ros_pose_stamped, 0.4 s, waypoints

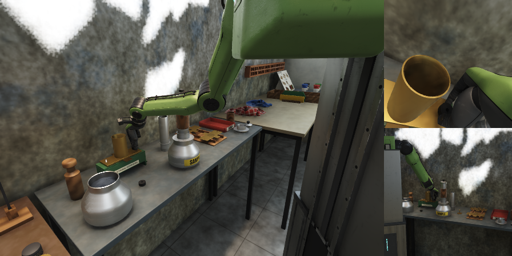R 498 -476 101, -2 -2 -100, 62 -78 0, 9, tips 17 30 124, 15 64 125, 7 44 64, -10 42 56. Base. Camera 170 320 480, 8 -94 -34, -100 -7 -2
pose: {position: {x: 0.4984, y: -0.4761, z: 0.1010}, orientation: {x: 0.944, y: 0.330, z: -0.013, w: 0.005}}
gripper: {position: 0.0091}
thumb: {thumb_x: 0.0168, thumb_y: 0.0297, thumb_z: 0.1239}
index: {index_x: 0.0151, index_y: 0.0637, index_z: 0.1251}
middle: {middle_x: 0.0066, middle_y: 0.0438, middle_z: 0.0637}
ring: {ring_x: -0.0100, ring_y: 0.0420, ring_z: 0.0564}
base: {forward: 0.0000, left: 0.0000, turn_left: 0.000}

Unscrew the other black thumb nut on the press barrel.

pose: {position: {x: 0.4996, y: -0.4750, z: 0.1011}, orientation: {x: 0.882, y: 0.461, z: -0.087, w: 0.045}}
gripper: {position: 0.0000}
thumb: {thumb_x: 0.0178, thumb_y: 0.0578, thumb_z: 0.1125}
index: {index_x: 0.0204, index_y: 0.0344, index_z: 0.1122}
middle: {middle_x: 0.0066, middle_y: 0.0447, middle_z: 0.0631}
ring: {ring_x: -0.0100, ring_y: 0.0430, ring_z: 0.0559}
